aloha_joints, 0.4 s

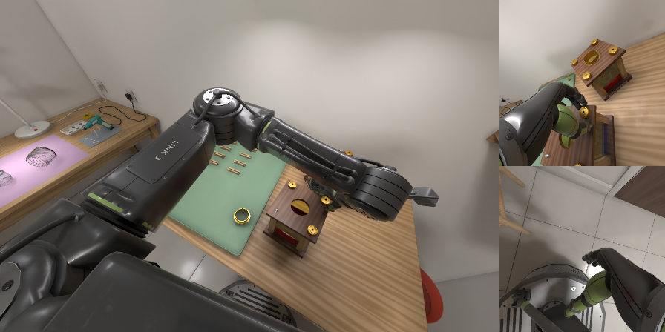R joints -35 14 -5 41 -93 8 -133, -64 -312 445, 37 52 -77, -37 -67 -64, 96, tips 15 -12 123, 21 106 124, 4 106 125, -13 107 122, -28 104 102. L joints 96 -4 -95 104 63 -103 120, 389 -100 1017, 0 0 -100, -97 -24 0, 31, tips 15 -24 124, 24 -70 126, 6 -70 125, -10 -40 66, -21 -39 60. Torso joints 456. Base. Head 19 48. Camera 94 24 1424, 63 22 -74, 32 -95 0
[1.671, -0.078, -1.656, 1.809, 1.094, -1.792, 2.090, 0.32, 0.015, -0.024, 0.124, 0.024, -0.070, 0.126, 0.006, -0.070, 0.125, -0.010, -0.040, 0.066, -0.021, -0.039, 0.060, -0.617, 0.242, -0.085, 0.724, -1.625, 0.141, -2.313, 1.00, 0.015, -0.012, 0.123, 0.021, 0.106, 0.124, 0.004, 0.106, 0.125, -0.013, 0.107, 0.122, -0.028, 0.104, 0.102, 0.456, 0.000, 0.000, 0.000, 0.329, 0.837]

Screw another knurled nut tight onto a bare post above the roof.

[1.670, -0.081, -1.658, 1.802, 1.093, -1.789, 2.084, 0.26, 0.015, -0.029, 0.124, 0.024, -0.064, 0.126, 0.006, -0.066, 0.125, -0.010, -0.040, 0.066, -0.021, -0.039, 0.059, -0.617, 0.242, -0.085, 0.724, -1.624, 0.142, -2.313, 1.00, 0.015, -0.012, 0.123, 0.021, 0.106, 0.124, 0.004, 0.106, 0.125, -0.013, 0.107, 0.122, -0.028, 0.104, 0.102, 0.456, 0.000, 0.000, 0.000, 0.328, 0.837]
